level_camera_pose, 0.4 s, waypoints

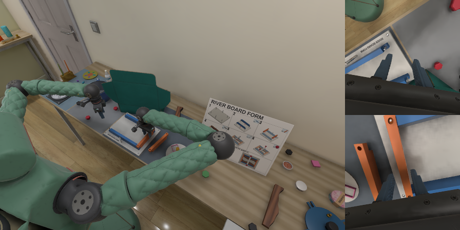R -179 970 680, 0 100 0, -84 0 54, 36. L -490 885 794, 0 100 0, -25 0 97, 45. Base. Camera 1039, -1 75 66, 100 1 0
R455742420500600500416500554036 L377721449500600500475500597045 B500500500

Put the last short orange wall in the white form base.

R469727412500600500416500554076 L399722443500600501464499593045
